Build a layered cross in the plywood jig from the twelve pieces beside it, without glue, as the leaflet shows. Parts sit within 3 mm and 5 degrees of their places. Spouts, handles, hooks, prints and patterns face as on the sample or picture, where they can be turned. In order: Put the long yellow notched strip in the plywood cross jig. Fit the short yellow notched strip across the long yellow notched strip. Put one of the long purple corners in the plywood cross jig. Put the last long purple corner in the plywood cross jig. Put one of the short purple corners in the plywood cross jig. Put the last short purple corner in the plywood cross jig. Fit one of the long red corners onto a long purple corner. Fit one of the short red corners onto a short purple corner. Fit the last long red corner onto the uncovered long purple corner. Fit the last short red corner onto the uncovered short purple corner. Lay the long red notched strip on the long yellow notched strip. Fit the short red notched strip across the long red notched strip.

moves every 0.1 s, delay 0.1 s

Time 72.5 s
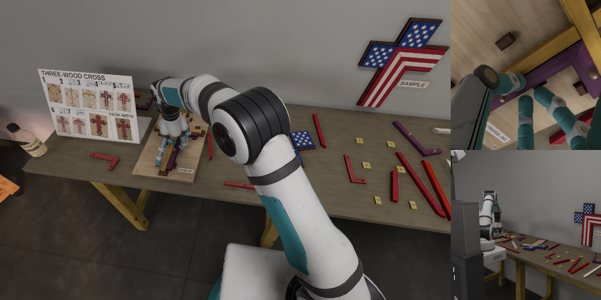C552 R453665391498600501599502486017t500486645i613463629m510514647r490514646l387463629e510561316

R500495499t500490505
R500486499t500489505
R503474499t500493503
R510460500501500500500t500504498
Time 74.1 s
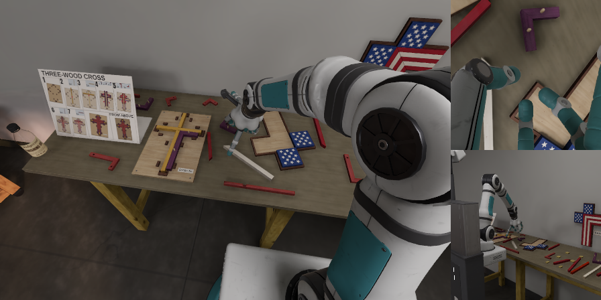C552 R520644396488587549599513502032t500476647i612464630m514519647r486519646l387463629e546531284

R558499501509499493500
R554499501506500493500
R545500500504500493500
R533500500502500494500
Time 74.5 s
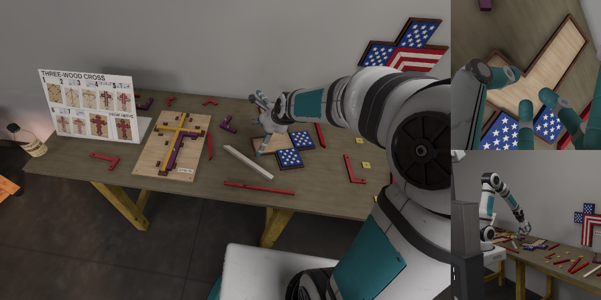C552 R542644397495582557600503504032t500476647i612464630m514519647r486519646l387463629e550530281

R521499500
hold
R503499499
hold
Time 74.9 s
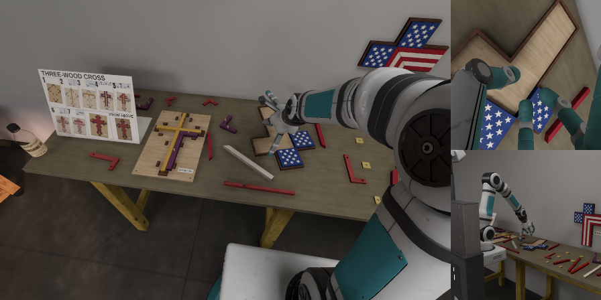C552 R548644398498582557600500504032t500476647i612464630m514519647r486519646l387463629e551530281

hold
hold
B500499500
B502492500
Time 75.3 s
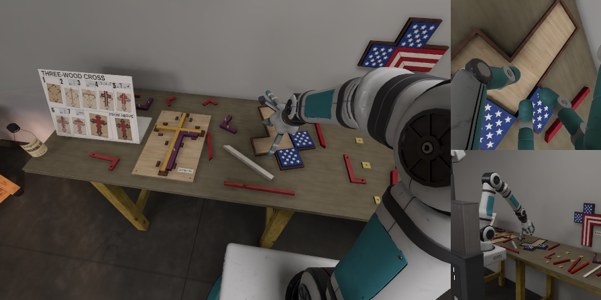C552 R548644398498582557600500504032t500476647i612464630m514519647r486519646l387463629e551530281

B505480500
R503499499500500500500 B508466500
B510454499
B512446499
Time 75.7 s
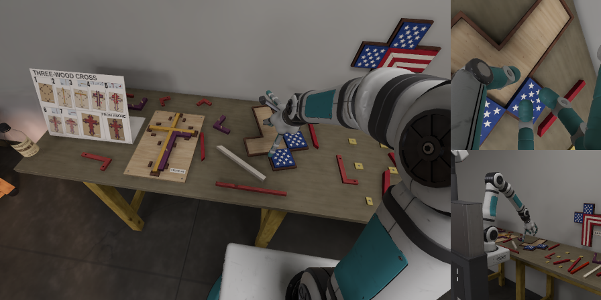C552 R549643398498582557600500504032t500476647i612464630m514519647r486519646l387463629e552530281

B514442499
B514442499
B513445499
B511453500
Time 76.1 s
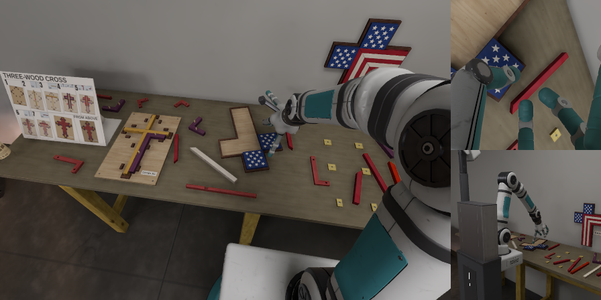C552 R548644398498582557600500504032t500476647i612464630m514519647r486519646l387463629e550530281

B508463500
B505476500
B503489500
hold
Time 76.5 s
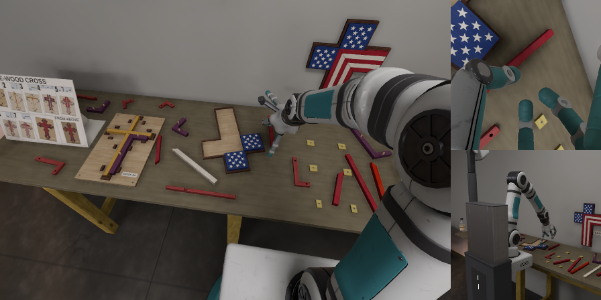C552 R547644398498582557600500504032t500476647i612464630m514519647r486519646l387463629e550530281

hold
hold
hold
hold
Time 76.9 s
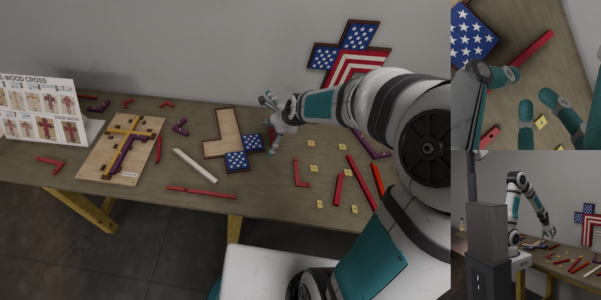C552 R548644398498582557600500504032t500476647i612464630m514519647r486519646l387463629e551530281

R510499499500500499500
R520499499499500497500
R533499500498500495500
R544499501497499494500
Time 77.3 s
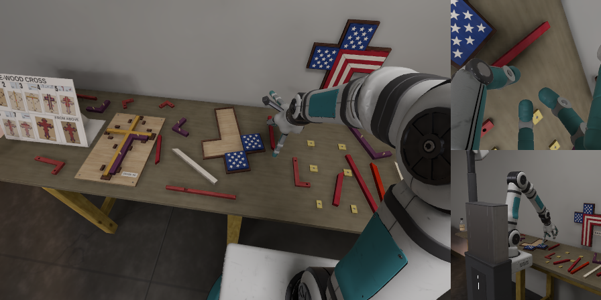C552 R556644398501583556600495504032t500476647i612464630m514519647r486519646l387463629e552530282

R553499501494499494500
R558499500491499493500
R559498501489499494500
R559499501487499495500
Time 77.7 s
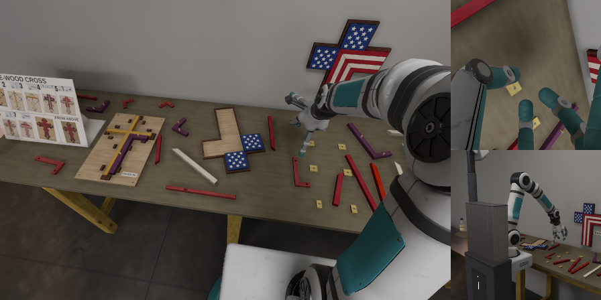C552 R579644399508589546599487508032t500476647i612464630m514519647r486519646l387463629e557532287

R560499501485499497500
R560499500484498499500
R559499500485498501500
R559499500485498502500
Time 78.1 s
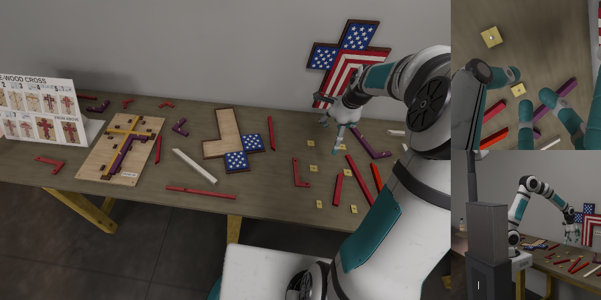C552 R605644399508597525598488514032t500476647i612464630m514519647r486519646l387463629e566538298

R559500500485497503500
R559503500487497503500
R557509499489497504500
R553516498491497504500
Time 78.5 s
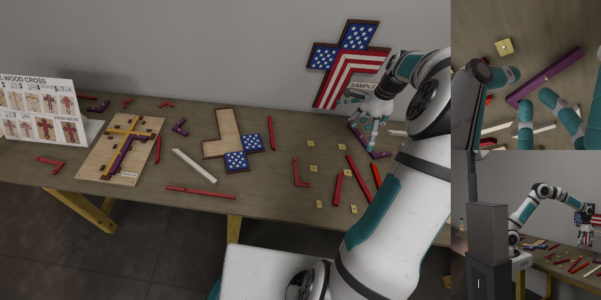C552 R630646398502600505598497520032t500476647i612464630m514519647r486519646l387463629e581550311

R540528498495498502500
R525536499498499500500
R511531499
R503522499
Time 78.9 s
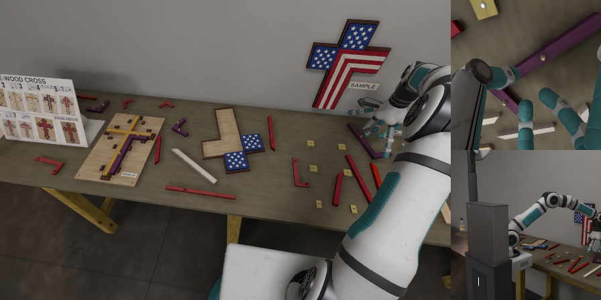C552 R642659398499600499598501522032t500476647i612464630m514519647r486519646l387463629e589562318

R499511500
hold
hold
hold
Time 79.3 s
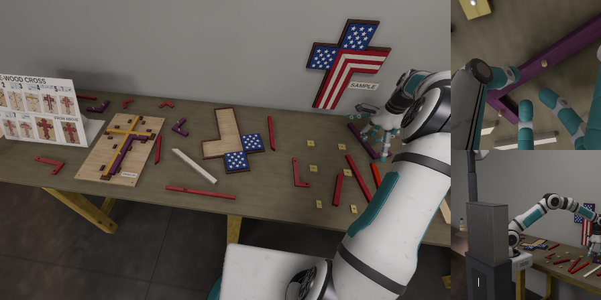C552 R642663398500600500598500522032t500476647i612464630m514519647r486519646l387463629e590563319

hold
hold
R498499499
hold
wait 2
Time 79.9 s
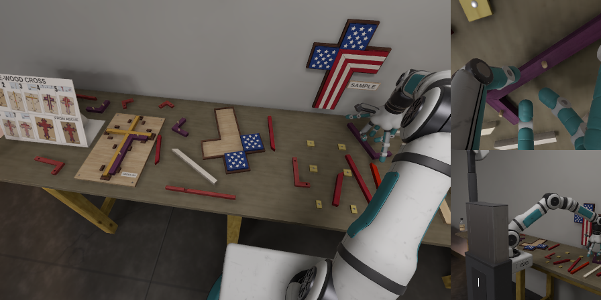C552 R642662398500600500598500522032t500476647i612464630m514519647r486519646l387463629e590562319

R499505499
R499510499
R499511500
R500509500
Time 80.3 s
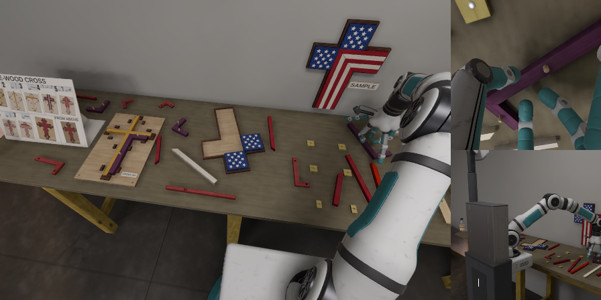C552 R642666398500600500598500522032t500476647i612464630m514519647r486519646l387463629e590564320

R500506499
R500504499
hold
hold
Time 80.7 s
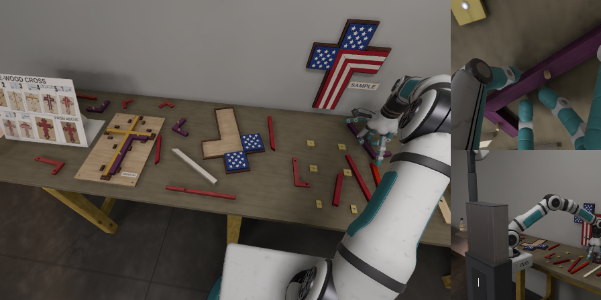C552 R642668398500600500598500522032t500476647i612464630m514519647r486519646l387463629e590565320

Rt500502500m499499500r501499500
Rt500505500m497496500r503496500
Rt500505500
Rt500505500m497496500r503496500
Rt500505500m497496500r503496500
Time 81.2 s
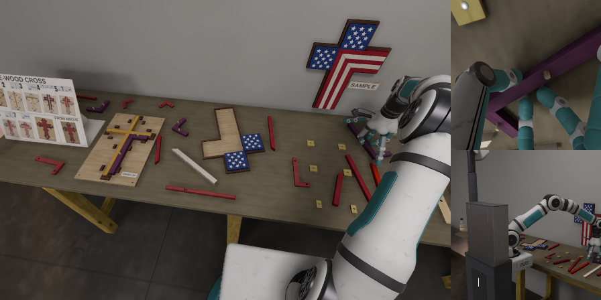C552 R642668398500600500598500522023t500481647i612464630m511516647r488516647l387463629e590565320

Rt500505500m497496500r503496500
Rt500505500m497495500r503496500
Rt500502499m499498499r501499499
Rt500506496i499500500m497495496r502496497l502501502
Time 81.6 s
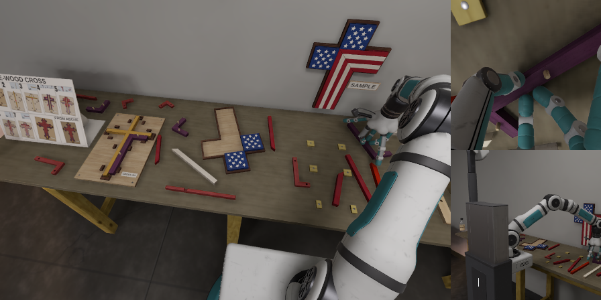C552 R642668398500600500598500522015t500485648i612464630m509513648r491513647l387463629e590565320

Ri498500502l503501503
Rt500506497i498501502m497495497r503496498l503501503
Ri499500501m497495498r503496498l504502504
Rt500505498i498501501r503495498l506502505
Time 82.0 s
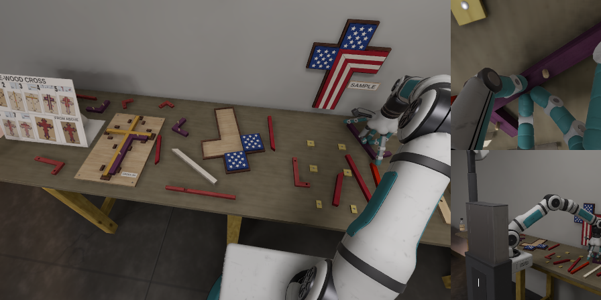C552 R642668398500600500598500522010t500489645i609465633m508511646r492511646l390464631e590565320

Rt500506497i498501502m496494497r503494497l506502505
Rt500507496i497501502m496493496r504494496l506502505
Rt500508496i495501504m495493496r504493496l506502504
R499499499t500509495i496501503m495492495
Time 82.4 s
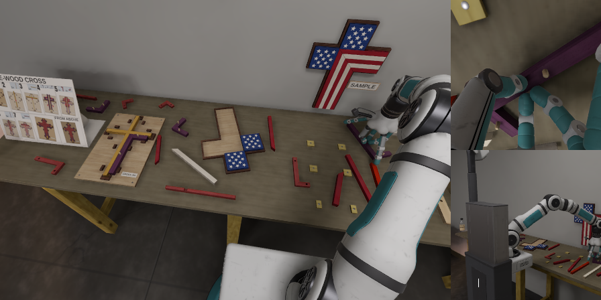C552 R642668398500600500598500522009t500489645i606466636m507511646r493511646l397466637e590565320

R499496499i496501503r505492495l504501502
R500490499t500510494m494491494l505502503
R499481499500499500500t500511493i497501502m494490493r506491494l506502503
R496467498501497500500t500512493i497501502l506502503
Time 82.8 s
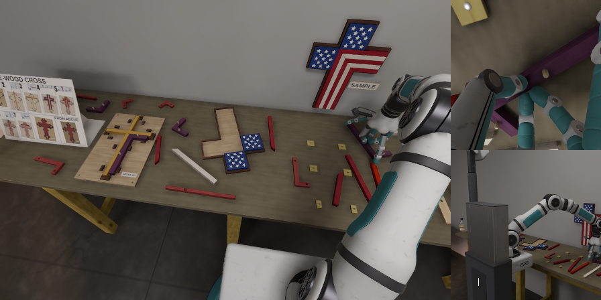C552 R642666398500600500598500522009t500489645i601467639m507511646r493511646l403469641e590563319

R489456496502493499500t500513492i497501502m493489492r506490493l505501503
R474459491504484497500i496501502l504501502
R461469487507476494500
R455478485510473491500i497501502m493489493l502501501
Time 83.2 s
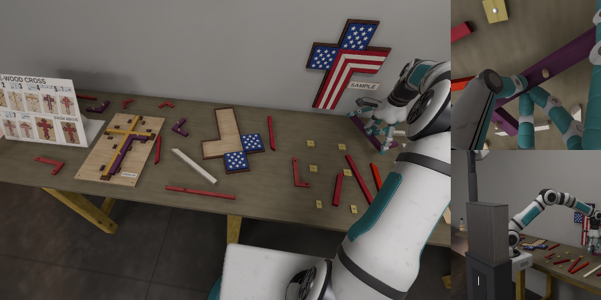C552 R634650396503600505592496539009t500489645i597468641m507511646r493511646l409470644e580549309

R455484485512473490500i496502502
R456491485512474489500
R457495485512475488500
R457497485512474487500i497501501
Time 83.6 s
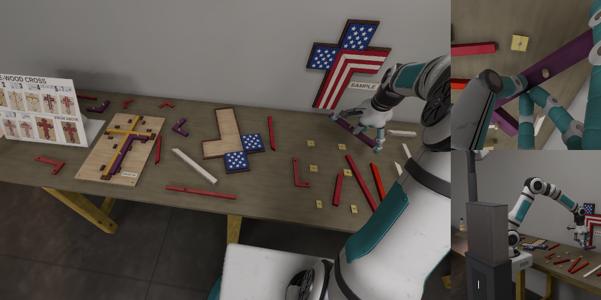C552 R615644390513596526568473568009t500489645i593470644m507511646r493511646l410471645e566535292

R456498484511474487500
R455499484510474487500
R454500484508474487500
R455500485506475488500
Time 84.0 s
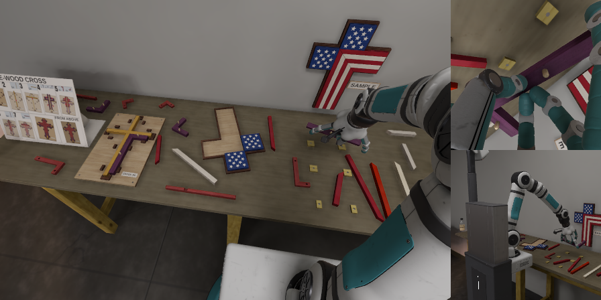C552 R596644385517587547529450582009t500489645i590471645m507511646r493511646l410471645e557529276

R459499486504476490500
R468499489501481492500
R478500492500488495500
R489500496500494498500
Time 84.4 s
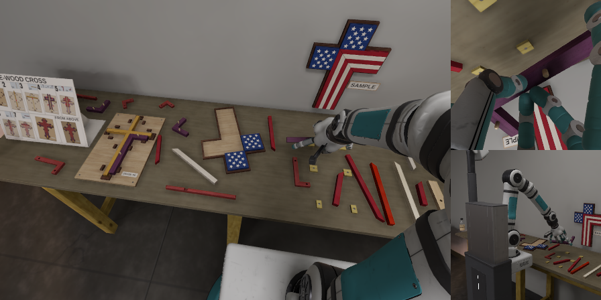C552 R580643380513582556495444583008t500489645i590471645m507511646r493511646l410471645e553528268

R497499499
hold
hold
hold
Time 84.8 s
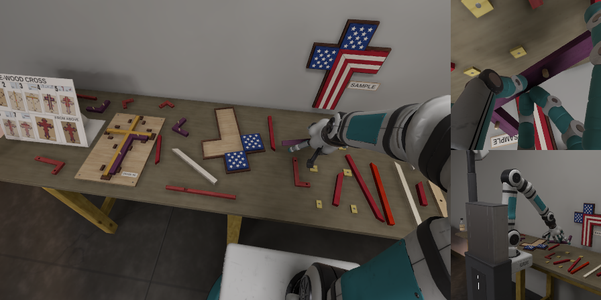C552 R578644379512582556492444583008t500489645i590471645m507511646r493511646l410471645e553528267

hold
R501499499
R502499499
hold
hold
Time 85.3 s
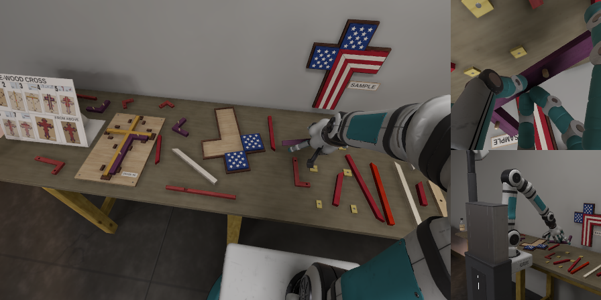C552 R579644379512582556492444583008t500489645i590471645m507511646r493511646l410471645e553528267

hold
B499503500
B498510500
B496521500
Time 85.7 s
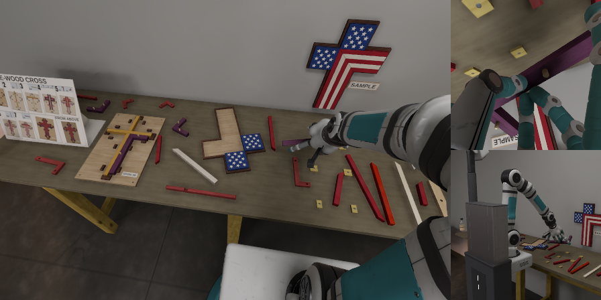C552 R578644379512582556492444583008t500489645i590471645m507511646r493511646l410471645e552528267

B495532500
B493541501
B491548501
R499499499 B490553501
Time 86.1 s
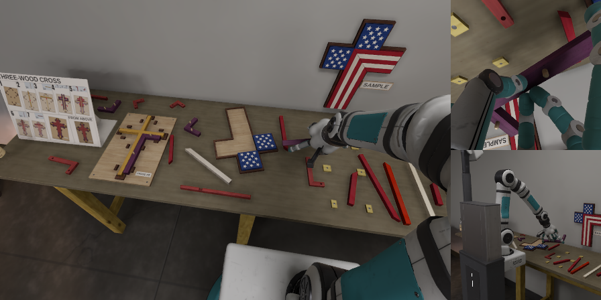C552 R579644379512582556492444583008t500489645i590471645m507511646r493511646l410471645e552528267

B490556501
B490556501
B490555500
B490552500
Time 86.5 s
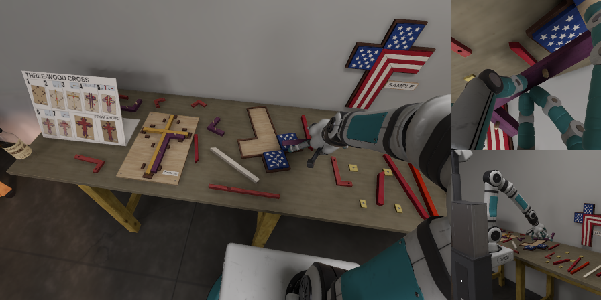C552 R579644379512582556492444583008t500489645i590471645m507511646r493511646l410471645e553528267

B491547501
B493540501
B494531500
B496521500
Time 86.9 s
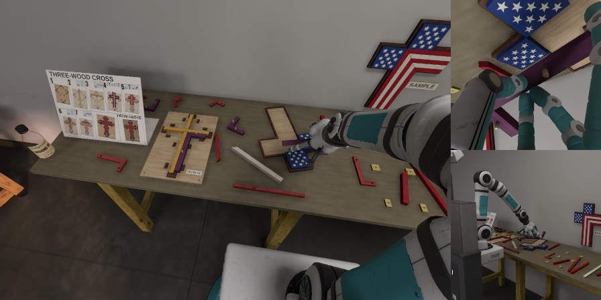C552 R579643379512582556492444583008t500489645i590471645m507511646r493511646l410471645e554528267

B498510500
B501506500
B505512500
B510525500
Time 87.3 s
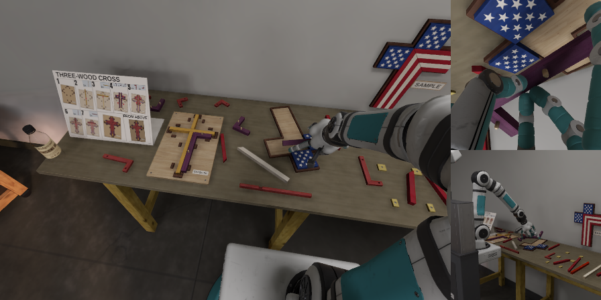C552 R578644379512582556493444583008t500489645i590471645m507511646r493511646l410471645e552528268

B514537500
B517547500
B519554501
B520558501
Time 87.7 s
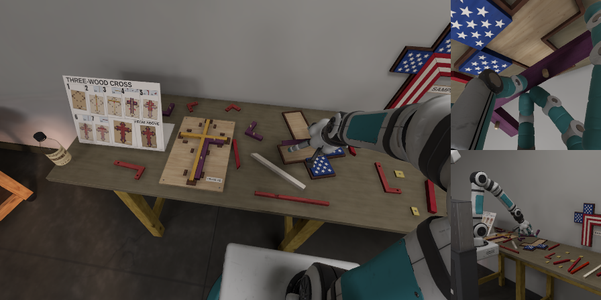C552 R578644379512582556492444583008t500489645i590471645m507511646r493511646l410471645e552528267

B521560500
B522560500
B521557500
B519551500
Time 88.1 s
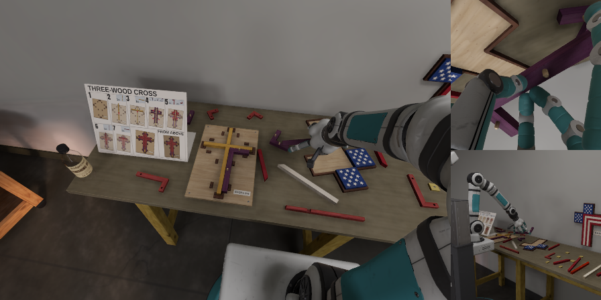C552 R579644379512582556492444583008t500489645i590471645m507511646r493511646l410471645e553528267

B516543500
R502499498500500500500 B512534500
B508523500
B504511500
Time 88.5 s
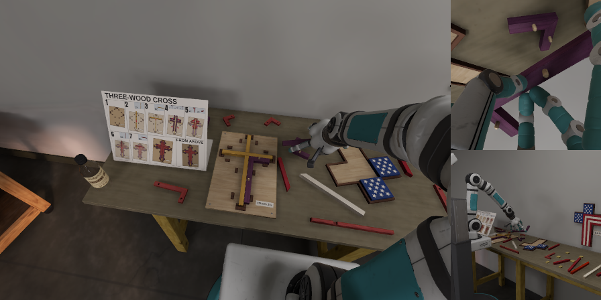C552 R579644379513582556492445583008t500489645i590471645m507511646r493511646l410471645e554528267

hold
hold
hold
hold
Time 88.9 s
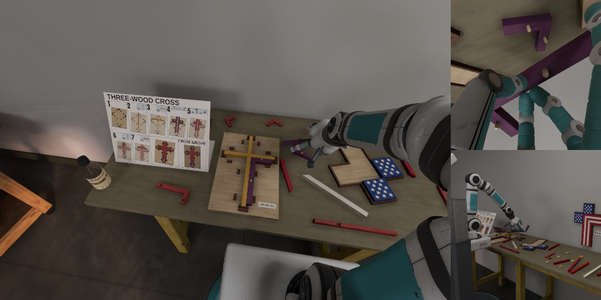C552 R579644379512582556492445583008t500489645i590471645m507511646r493511646l410471645e553528267

R500499500
hold
hold
R493499497500496498500
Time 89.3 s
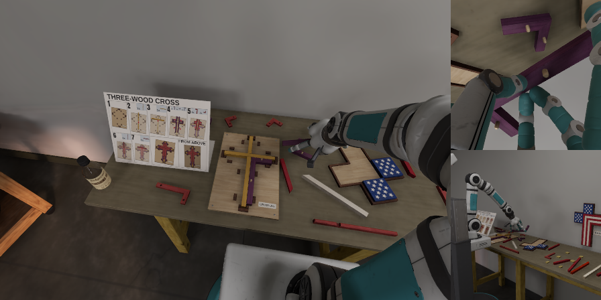C552 R579644379512582556492445583008t500489645i590471645m507511646r493511646l410471645e553528267

R484499494499491497500
R473499491496485495500
R464499489494479493500
R459498488491476492500
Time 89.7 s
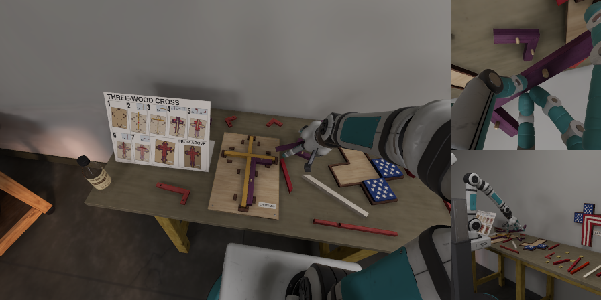C552 R568644376507584554470450582008t500489645i590471645m507511646r493511646l410471645e552528263

R456498487488475493500
R456498488486474493500
R457498489485474494500
R458499489485474495500
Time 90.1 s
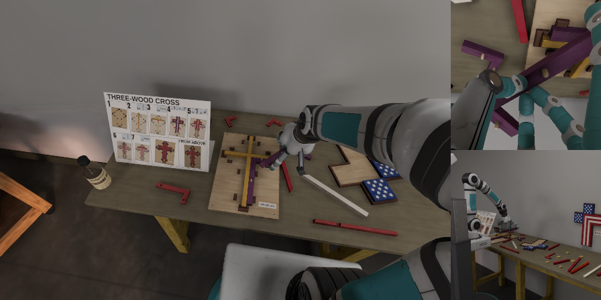C552 R549643370500593538436471571008t500489645i590471645m507511646r493511646l410471645e551528263

R458499489484474495500
R459500489484474495500
R458502489484474495500
R458507489485474496500
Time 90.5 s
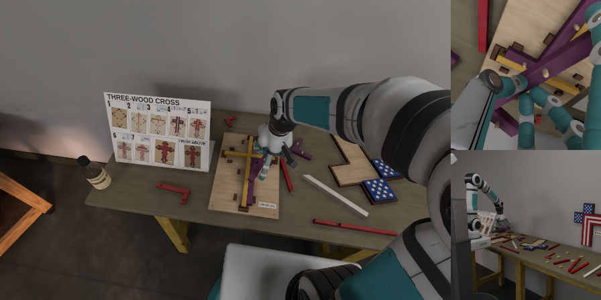C552 R530644364498599514412492546008t500489645i590471645m507511646r493511646l410471645e549528271

R459513489487474497500
R466523490492479498500
R476531492496485499500
R488529495498492500500
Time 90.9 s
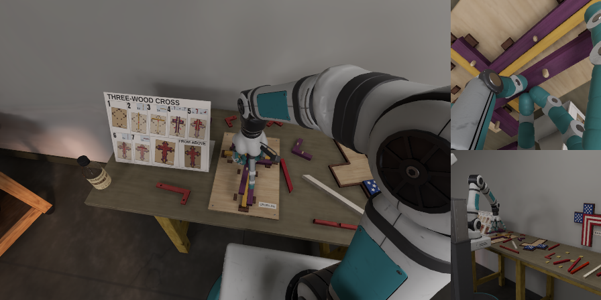C552 R516654360501600501401501517008t500489645i590471645m507511646r493511646l410471645e544531282

R497522498
R501511499
hold
hold
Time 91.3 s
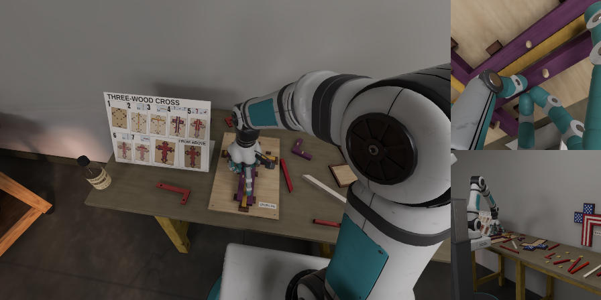C552 R515660360500600500401500514008t500489645i590471645m507511646r493511646l410471645e542532286

hold
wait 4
R501501498500500499500
R500503498
R500504498500500499500
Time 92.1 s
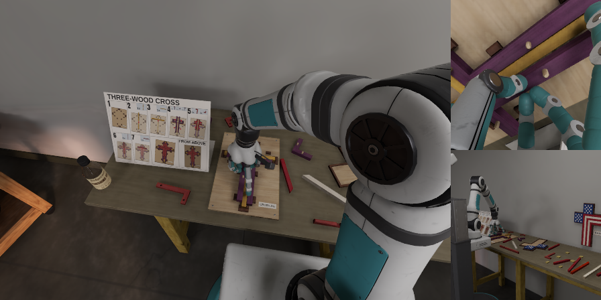C552 R515661359501600500401501515008t500489645i590471645m507511646r493511646l410471645e542532287

R500504499
R501503500
R502503500
R502504500
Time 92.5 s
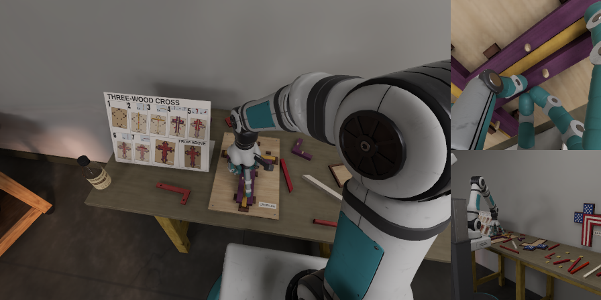C552 R515663359502600500401502515008t500489645i590471645m507511646r493511646l410471645e541533288

R501504499
R501504499
R501504499
hold
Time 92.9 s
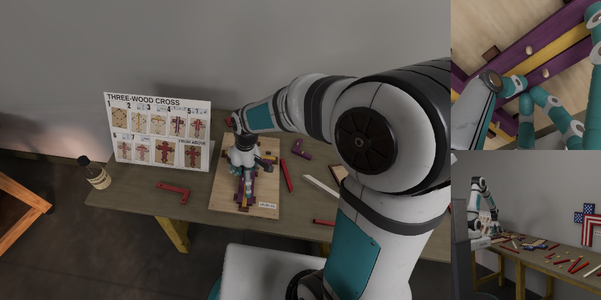C552 R515665360502600500401502515009t500489645i590471645m507511646r493511646l410471645e540533290

hold
R501500499t500512492i499500500
Rt500508495i505498497m496493495r504493496l494498497
Rt500500499i513496493m500499498r500499499l484495491
Rt500495501i520493487m503503500r497503501
Rt500494502i514495490m504503501l487496490
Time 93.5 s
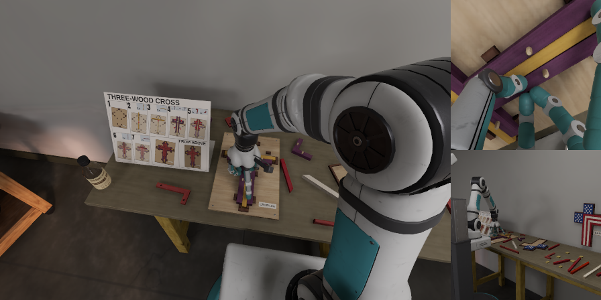C552 R515665360502600500401502515010t500488645i602467638m507511646r492511646l397467638e540533290

Rt500493502i511496492m503503501r497503501
Rt500492503i506498495l493498494
Rt500491503l494498495
Rt500491504
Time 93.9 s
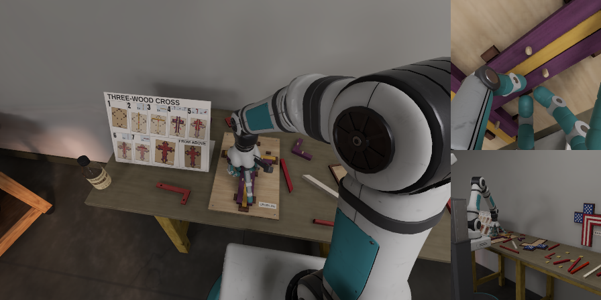C552 R515665360502600500401502515017t500486644i612463629m510514647r490514647l387464629e541533290

Rt500491504
Rt500490504
R502498499t500489505
R502491499
R501483501
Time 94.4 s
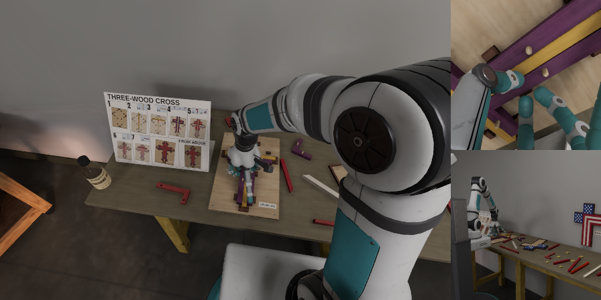C552 R515664360502600500401502515022t500479648i613463629m510514647r490514647l387463629e541533289

R501471508501497500500t500502500
R502464518503494501500t500504498m501502500r499502500
R504468534507489502500t500500498m503504500r497504500
R505477547511484502500t500498498m503505500r497505500
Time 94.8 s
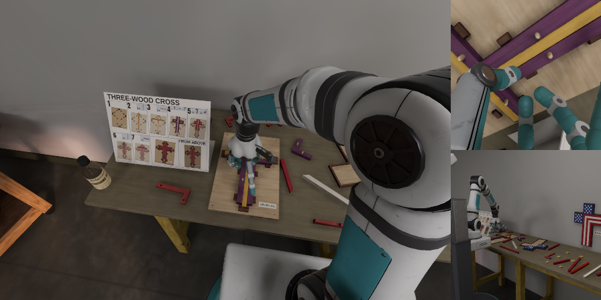C552 R515652366501600503400500508023t500479648i613463629m511515646r489515647l387463629e543532285

R504485554515482502500
R503489556518481501500
R501491556520480500500
R499492555522479498500
